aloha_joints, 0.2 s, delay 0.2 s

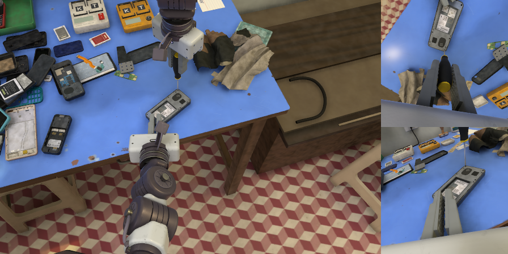R joints 49 -14 -97 51 2 3 -125, 481 371 22, 24 92 -30, 97 -26 0, 5. L joints 97 47 -114 65 -75 12 141, 559 434 104, -1 0 -100, -53 85 0, 21. Torso joints 695. Camera 413 -76 752, 17 46 -87, 95 -30 2
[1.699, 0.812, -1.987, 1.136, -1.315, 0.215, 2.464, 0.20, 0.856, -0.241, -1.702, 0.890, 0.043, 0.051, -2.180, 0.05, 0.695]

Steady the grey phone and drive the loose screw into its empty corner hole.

[1.726, 0.796, -2.088, 1.142, -1.248, 0.264, 1.985, 0.00, 0.849, -0.253, -1.707, 0.857, 0.037, 0.065, -2.180, 0.07, 0.698]
